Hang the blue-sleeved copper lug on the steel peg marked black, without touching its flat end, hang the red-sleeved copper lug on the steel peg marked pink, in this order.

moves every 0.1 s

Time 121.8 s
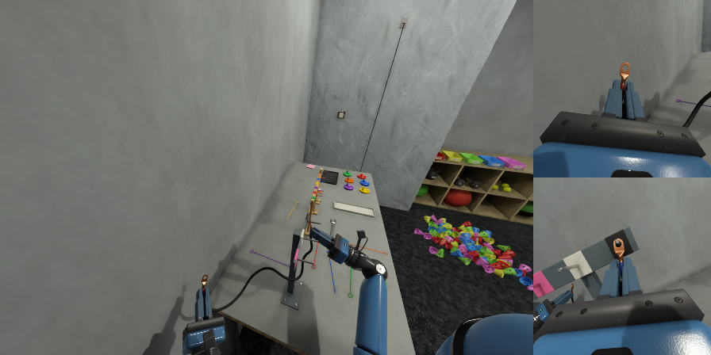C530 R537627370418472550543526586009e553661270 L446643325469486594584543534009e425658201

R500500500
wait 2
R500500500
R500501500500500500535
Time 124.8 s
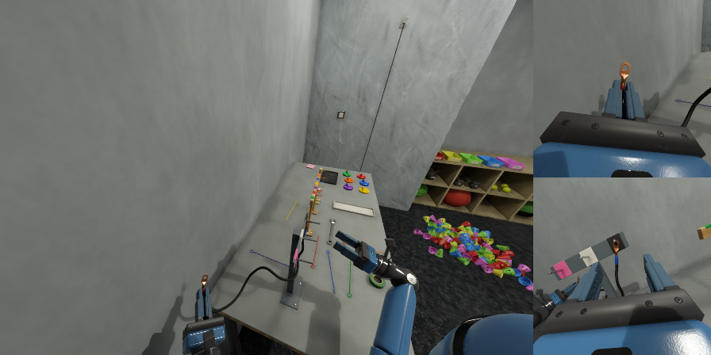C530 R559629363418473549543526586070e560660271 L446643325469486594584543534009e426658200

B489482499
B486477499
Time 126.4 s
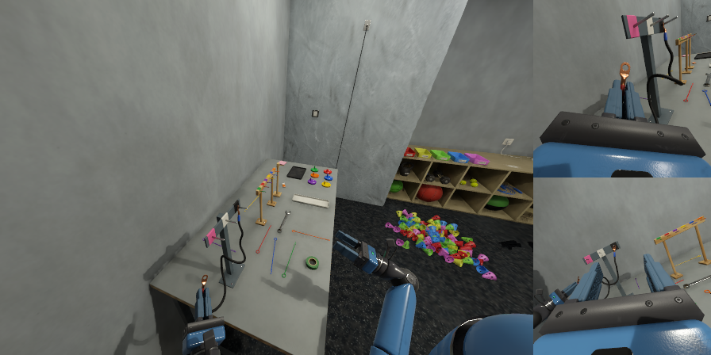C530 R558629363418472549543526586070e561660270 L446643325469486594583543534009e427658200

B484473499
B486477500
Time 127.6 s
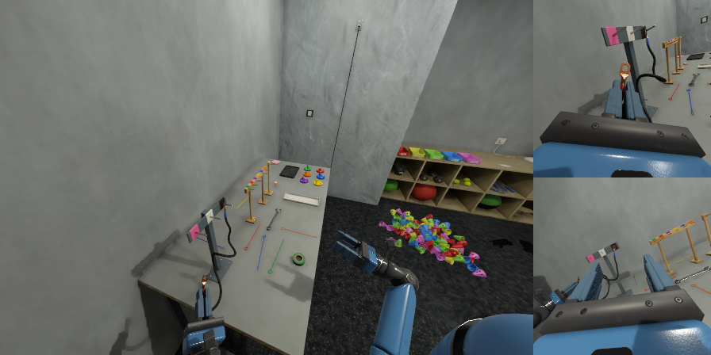C530 R558629363418472549543526586070e559660271 L446643325469486594583543534009e425658201

hold
hold
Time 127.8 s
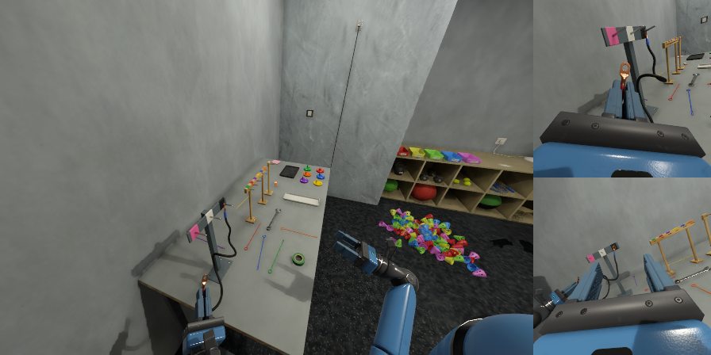C530 R558629363418472549543526586070e559660271 L446643325469486594583543534009e425658201

hold
hold
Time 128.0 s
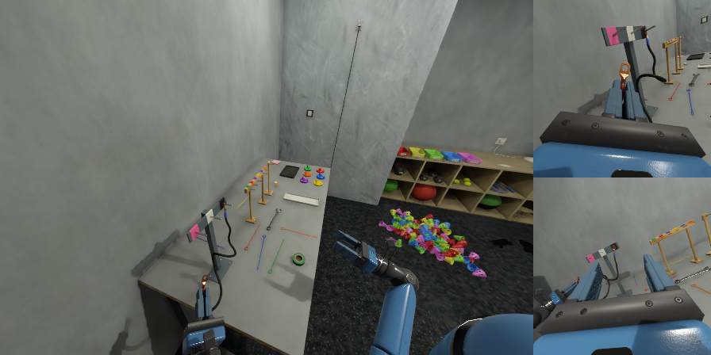C530 R558629363418472549543526586070e560660271 L446643325469486594583543534009e425658201

hold
L487502505501500501500
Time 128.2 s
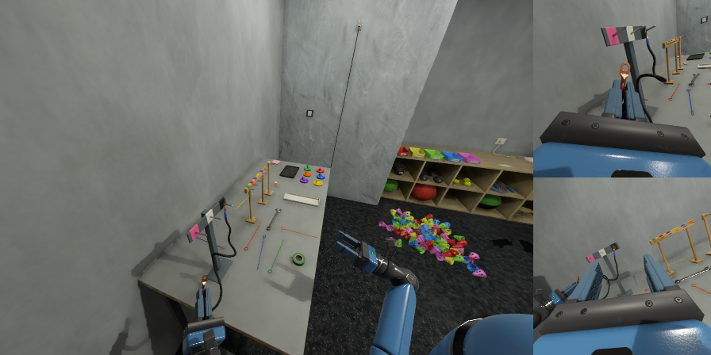C530 R558629363418472549543526586070e559660271 L446643325469486594583543534009e425658201

L475504511503500503500
L474505518506497505500
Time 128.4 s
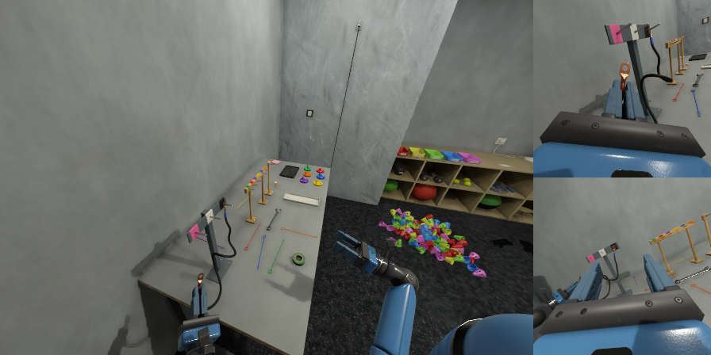C530 R558629363418472549543526586070e559660271 L442644327469484594583544535009e428658199

L479506524509493506500
L488506528510490507500
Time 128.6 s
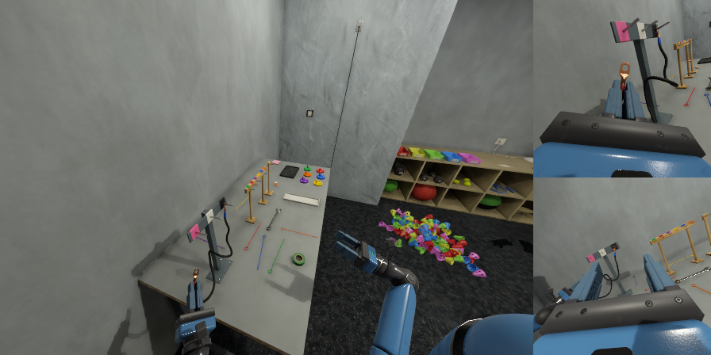C530 R558629363418472549543526586070e560660271 L436645333465476591579545542009e433660204

L496506528511488507500
L501505526511487506500
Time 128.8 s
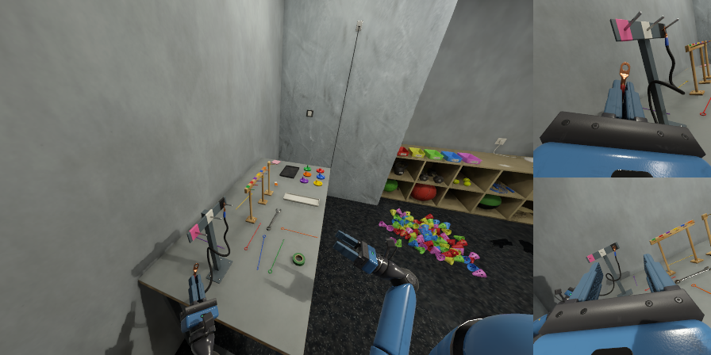C530 R558629363418472550543526586070e559660271 L435647339459466585572545553009e436662213

L503505525511488505500
L504503524512488505500
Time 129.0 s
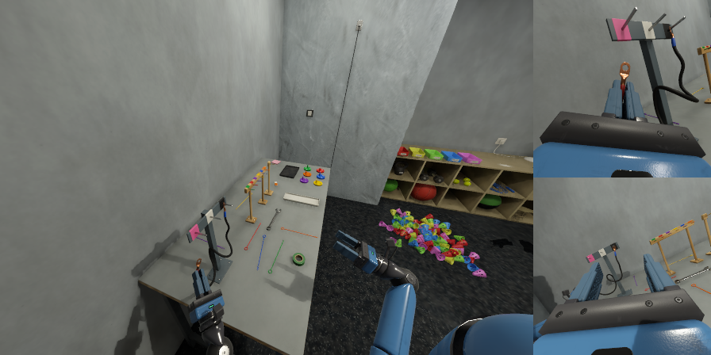C530 R558629363418472550543526586070e559660271 L435648345453457577564543563009e439663224

L506501523511488505500
L516497519510487503500
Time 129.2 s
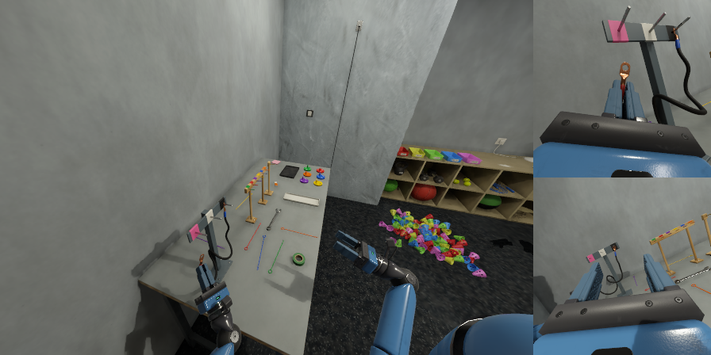C530 R558629363418472550543526586070e559660271 L437648350448448568556539573009e443663236

L526491513509486499500
L530479505507487494500
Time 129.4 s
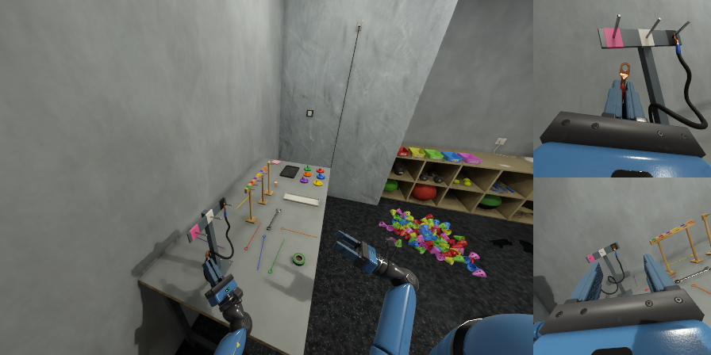C530 R558629363418473550543526586070e560660271 L441647352443444561550535579009e448661247

L528468498504488491500
L521464495502490491500
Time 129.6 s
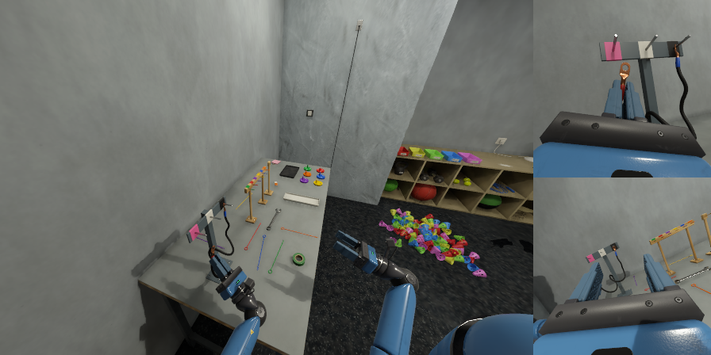C530 R558629363418472550543527586070e559660271 L449640352432447550542528586009e453659252

L513465494501493491500
L507468495500495492500
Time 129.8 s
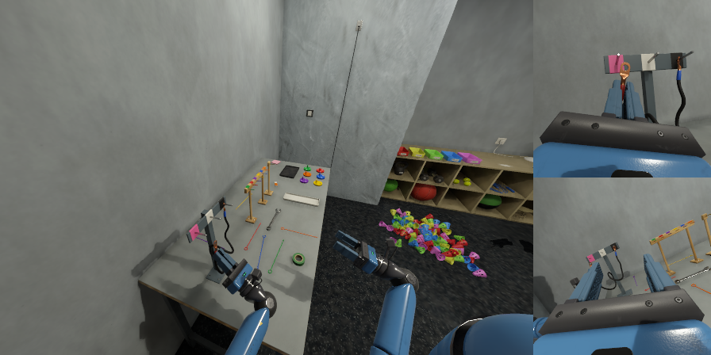C530 R558629363418472549543526586070e559660271 L452632352426451546539524589009e456658255

L504474496500496493500
L502484497
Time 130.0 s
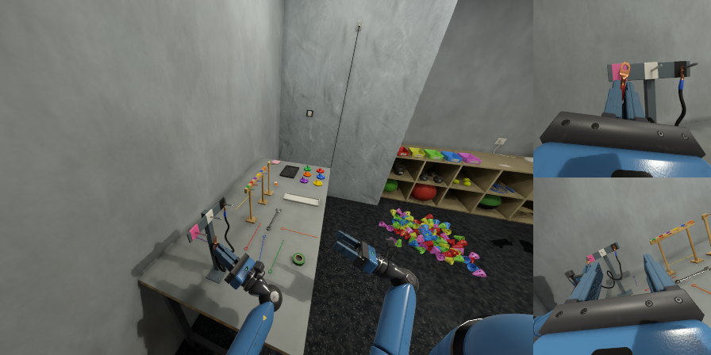C530 R558629363418472549543526586070e559660271 L453626351421456544537522590009e458657257

hold
L500499500500500500500
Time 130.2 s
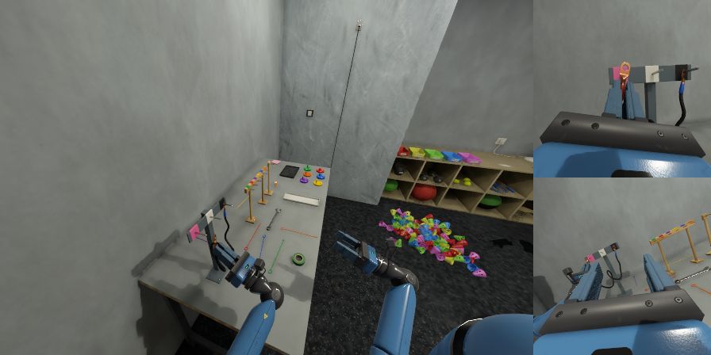C530 R558629363418472549543526586070e559660271 L453625350421456543537522590009e458657257

L500500500
L499500500
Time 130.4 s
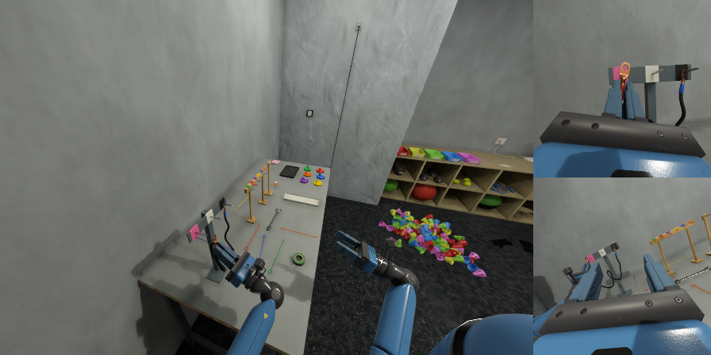C530 R558629363418472549543526586070e559660271 L453625350421457543537522590009e458656257

L496500501
L491501503
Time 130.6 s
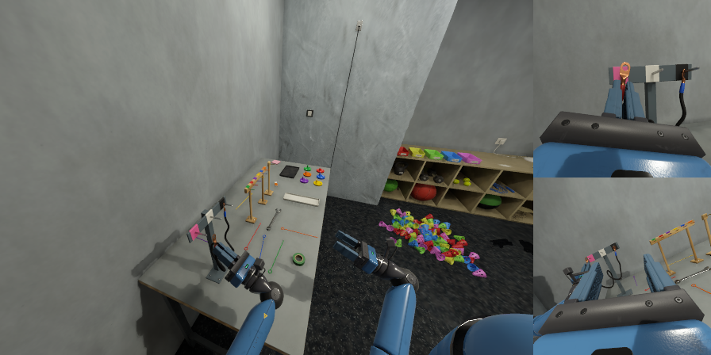C530 R558629363418472549543526586070e559660271 L453625351421457543537522590009e458657257

L489501503
L489501503
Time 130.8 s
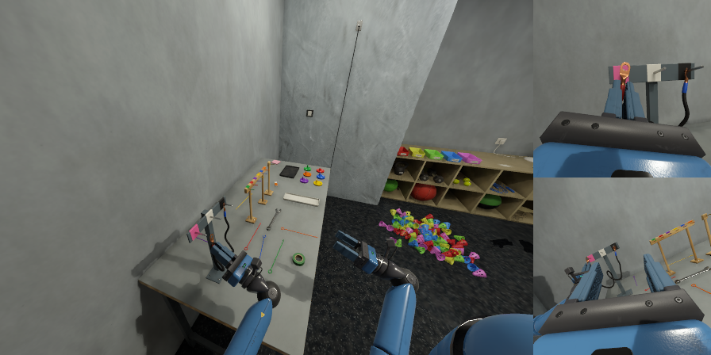C530 R558629363418472549543526586070e559660271 L450625351421457543537522590009e457657257

L491501503
L492500503
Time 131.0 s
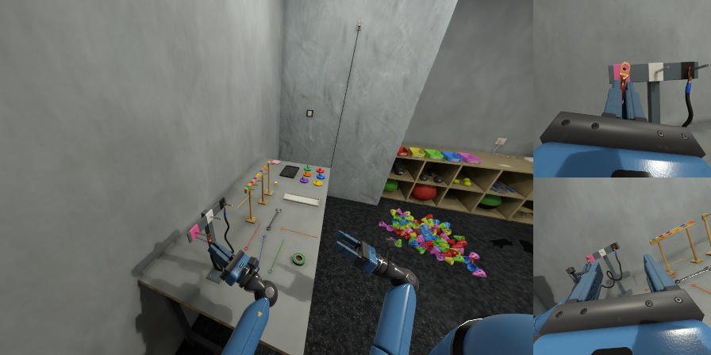C530 R558629363418472549543526586070e559660271 L448626352421457543537522590009e456657257

L493500502
L493500502
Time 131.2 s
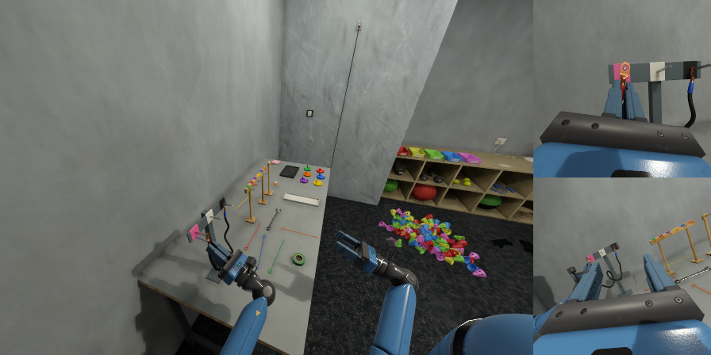C530 R558629363418472549543526586070e559660271 L446626353421457543537522590009e456657257

L491501503
L489501504
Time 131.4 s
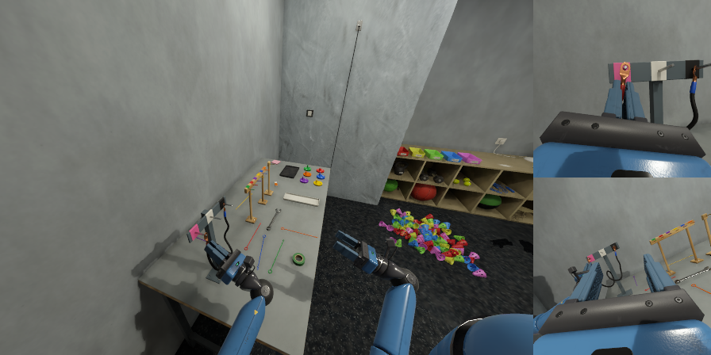C530 R558629363418472549543526586070e559660271 L445626353421457543537522590009e455657257

L488501504
L487501505
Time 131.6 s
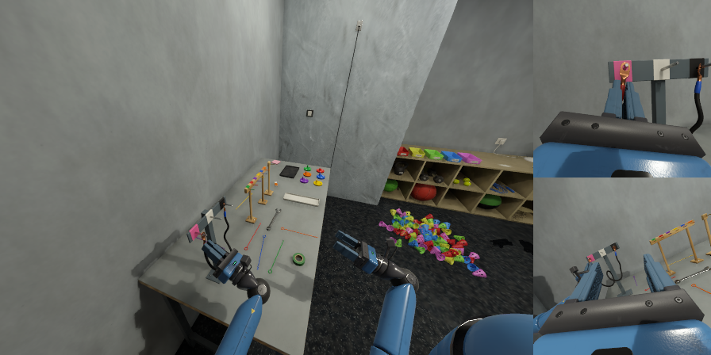C530 R558629363418472549543526586070e559660271 L442626354421457543537522590009e454657257

L486501505
L487501504
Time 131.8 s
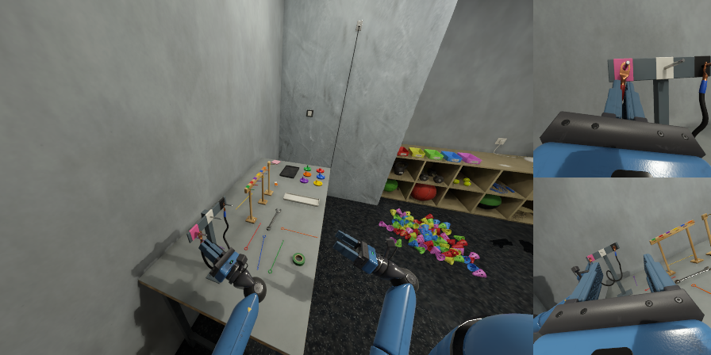C530 R558629363418472549543526586070e559660271 L440627355421457543537522590009e453657257

L492500503
hold
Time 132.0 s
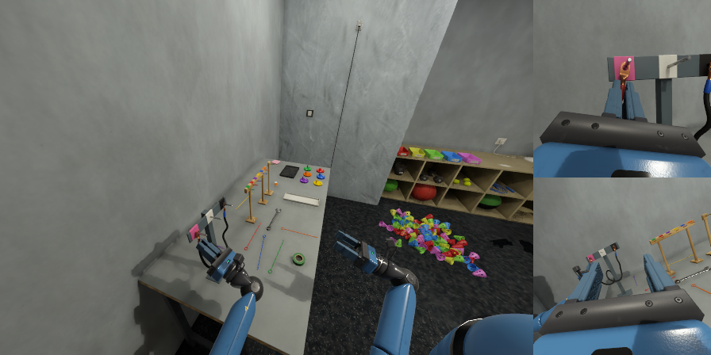C530 R558629363418472549543526586070e559660271 L437627356421457543537522590009e453657257

hold
hold
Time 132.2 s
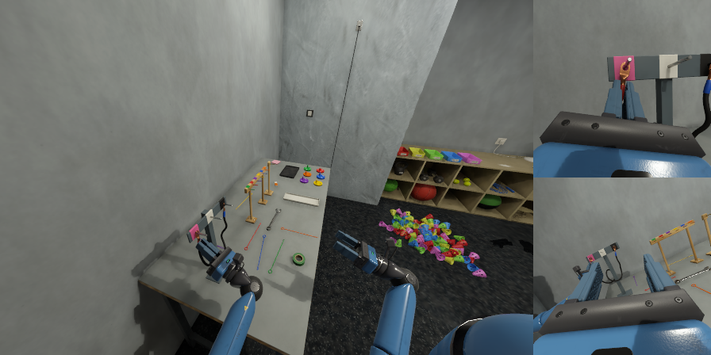C530 R558629363418472549543526586070e559660271 L437627356421457543537522590009e453657257

hold
hold
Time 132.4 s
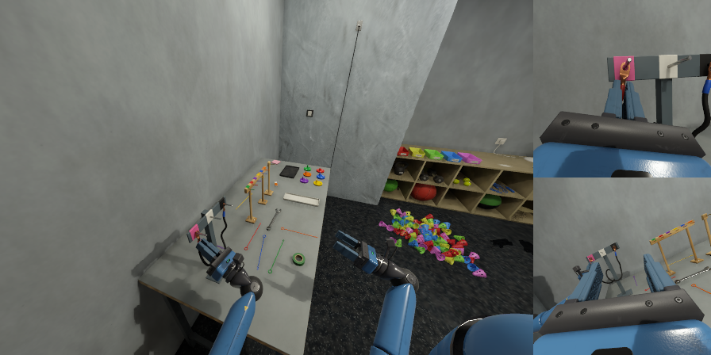C530 R558629363418472549543526586070e559660271 L437627356421457543537522590009e453657257

hold
L500500499
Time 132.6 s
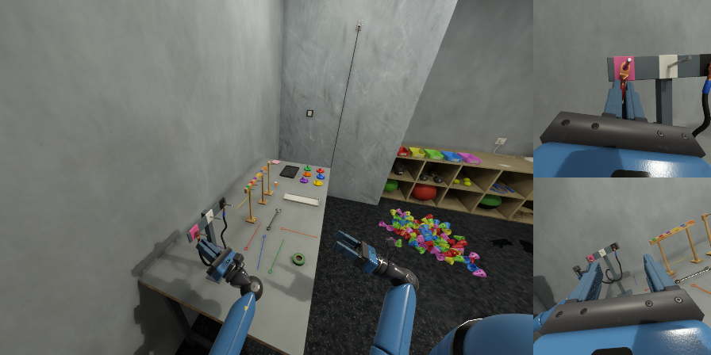C530 R558629363418472549543526586070e559660271 L437627356421457543537522590009e453657257

L500501499500500500535
hold
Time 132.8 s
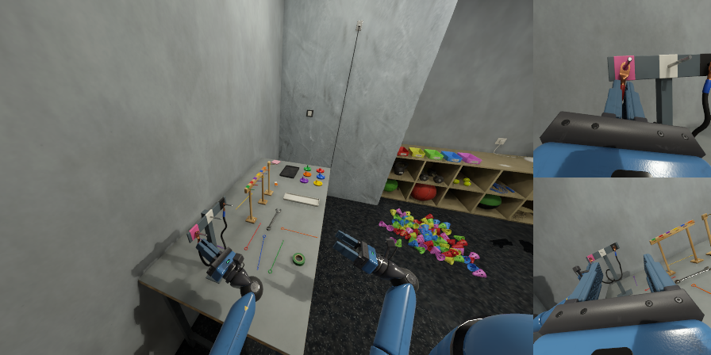C530 R558629363418472549543526586070e559660271 L437627356421457543537522590009e453657257

hold
hold
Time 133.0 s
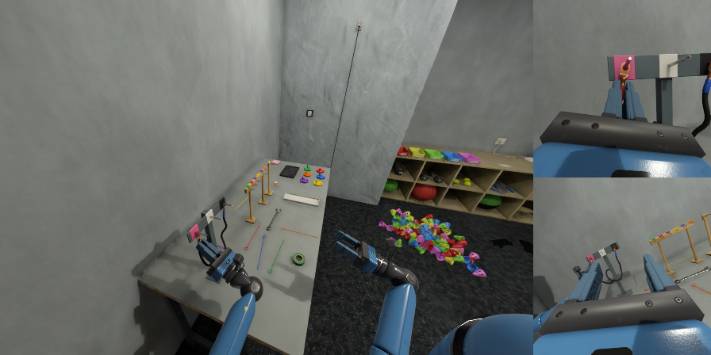C530 R558629363418472549543526586070e559660271 L437627356421457543537522590014e453657257

hold
hold
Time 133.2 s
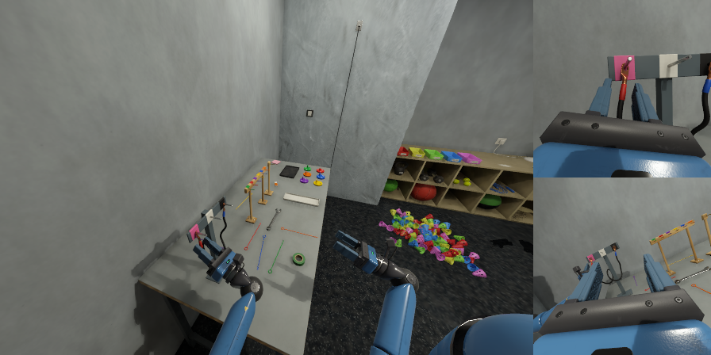C530 R558629363418472549543526586070e559660271 L437627356421457543537522590043e453657257

hold
hold
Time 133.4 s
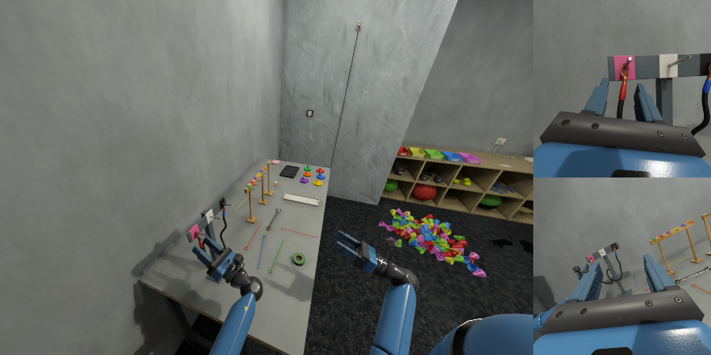C530 R558629363418472549543526586070e559660271 L437627356421457543537522590044e453657257

L502500499
L512502494
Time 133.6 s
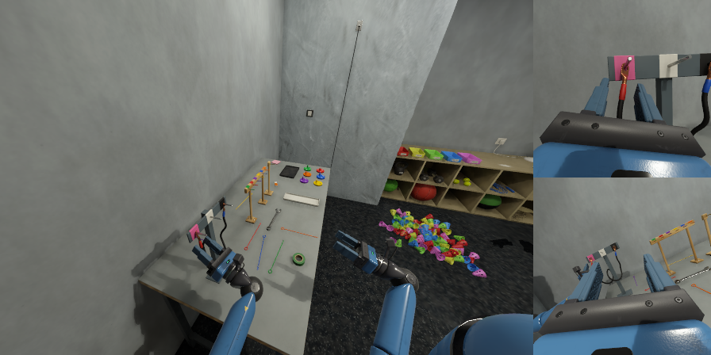C530 R558629363418472549543526586070e559660271 L437627356421457543537522590044e453657257

L523504489500501501526
L528505484500505503500
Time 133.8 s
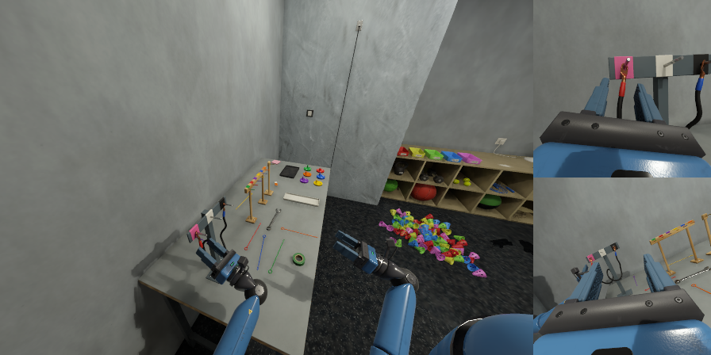C530 R558629363418472549543526586070e560660271 L442628354421456544538522590044e454658256

L529505481499508506500
L529504479499510508500
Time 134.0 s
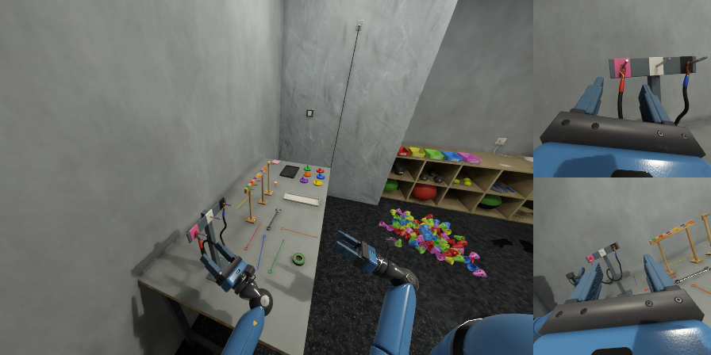C530 R558629363418472549543526586070e559660271 L448630350426453549542525587068e453659251

L526504480499510508500
L516502488499506505500
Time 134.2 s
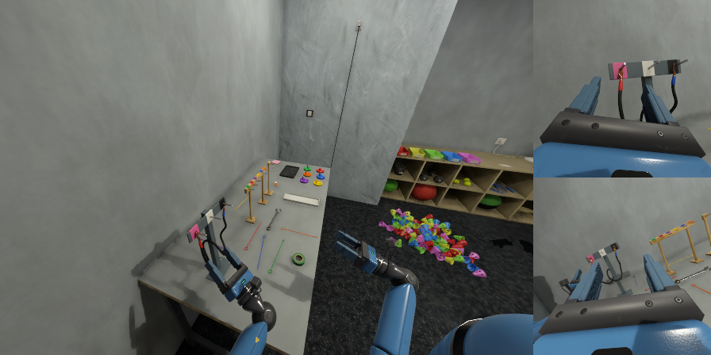C530 R558629363418472549543526586070e559660271 L455631345433450555547528583070e451661245

hold
hold
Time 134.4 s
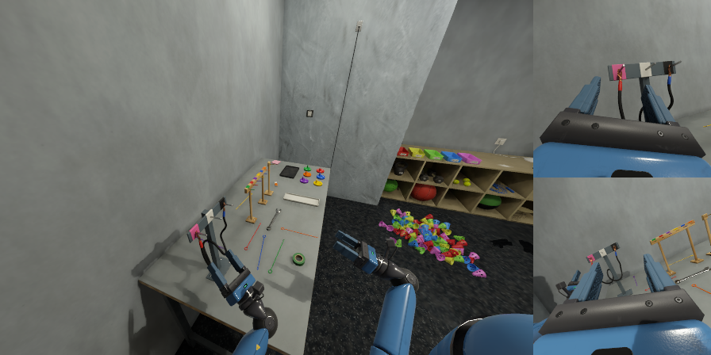C530 R558629363418472549543526586070e560660271 L456631344435449556548529583070e451661244

hold
hold
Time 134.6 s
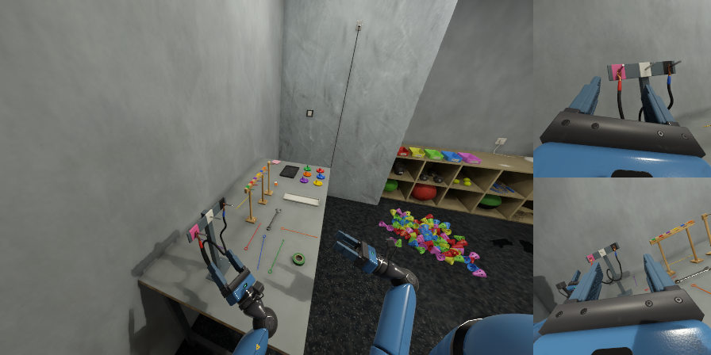C530 R558629363418472549543526586070e559660271 L456631344435449556548529583070e451661244

hold
hold
